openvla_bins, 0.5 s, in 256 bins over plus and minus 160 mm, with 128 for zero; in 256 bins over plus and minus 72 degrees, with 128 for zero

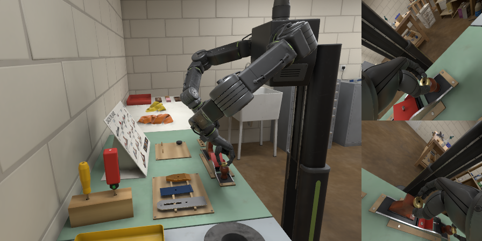R 144 48 1189, 3 96 27, 100 -2 -6, 32, tips 13 17 104, 20 61 105, 5 61 106, -8 34 55, -18 33 50. L 177 171 971, 3 96 27, -100 3 1, 19, tips 13 -23 104, 20 -54 105, 5 -55 105, -8 -35 47, -18 -35 43. Base. Camera 1357, -3 -96 -27

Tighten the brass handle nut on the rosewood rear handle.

128 128 128 128 122 126 63 128 134 128 128 126 128 128 127 128 128 128 128 128 128 128 128 128 128 128 133 130 77 127 141 131 129 122 129 128 121 129 128 128 128 128 128 128 128 128 128
